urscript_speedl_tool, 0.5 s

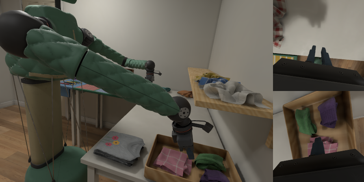R 240 365 480, 40 91 4, -26 16 -95, 0. L 147 296 1221, 12 98 -19, -34 -14 -93, 20. Base. Camera 1213, 2 25 97, 100 -8 0

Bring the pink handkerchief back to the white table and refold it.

speedl(in_tool([-0.026, -0.013, -0.038, -0.07, -0.09, -0.35]), a=5) # right
rq_move(220) # right
speedl(in_tool([0.000, 0.000, 0.000, 0.00, 0.00, 0.00]), a=5) # left
rq_move(209) # left
set_base([0.000, 0.000, 0.000])
